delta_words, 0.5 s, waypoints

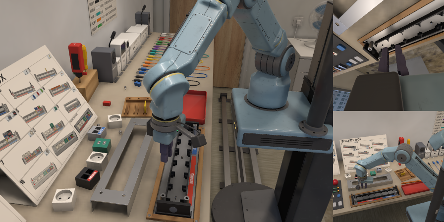R 1 456 571, 0 100 -1, 42 1 91, 14. Base. Camera 1405, 0 50 87, 100 -1 0

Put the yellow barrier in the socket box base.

R left 38 down 3 away 184 cw 30 B500500500
